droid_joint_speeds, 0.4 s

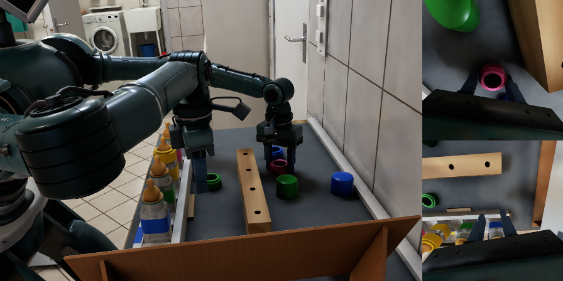R joints 101 42 -93 116 -81 90 -116, 390 -139 162, 0 0 -100, 17 -99 0, 33. L joints 81 22 -90 61 84 -83 -88, 585 151 27, 1 0 -100, -79 61 -1, 53. Torso joints 304. Base. Camera 434 -766 509, -3 92 -39, 100 -1 -8

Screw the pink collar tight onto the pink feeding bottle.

[0.02, 0.00, 0.01, 0.00, 0.02, 0.02, 0.00, 0.70, 0.28, 0.12, 0.00, 0.25, 0.18, -0.23, 0.67, 0.56, -0.009, 0.000, 0.000, 0.000]
